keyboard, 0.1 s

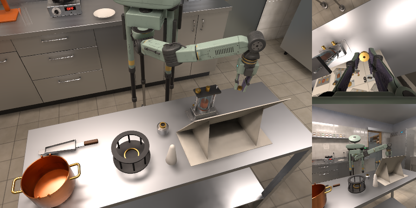R 417 720 819, 1 100 0, 99 -1 -11, 24. Base. Camera 886, 0 72 70, 100 0 0

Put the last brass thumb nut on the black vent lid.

> a12 r8 s3 q7 x8
